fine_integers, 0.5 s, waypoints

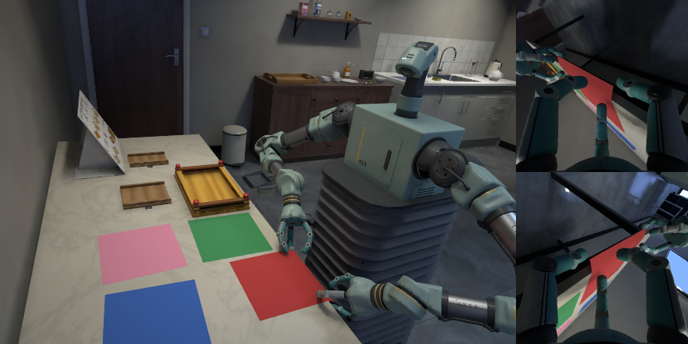R 327 -21 4, 29 75 -60, 22 56 80, 50, tips 0 -33 147, 29 16 146, -28 16 147. L 332 182 5, 26 -76 -60, -19 57 -80, 50, tips 0 33 147, 29 -16 147, -28 -17 147. Base. Camera 867 716 693, -42 -80 -43, -90 42 9
32734,-2059,428,4960,26277,13121,4967,0,-3275,14691,2861,1636,14649,-2840,1639,14698,33216,18175,461,-4347,26524,-13212,5010,0,3309,14681,2866,-1620,14706,-2844,-1700,14708,0,0,0

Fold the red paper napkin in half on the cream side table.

32759,129,662,4954,26271,13103,3069,0,-2120,14690,2143,1262,14647,-1930,1078,14700,33061,15728,696,-4364,26517,-13210,3002,0,2346,14681,1925,-1085,14708,-1930,-1137,14708,-1,6,2
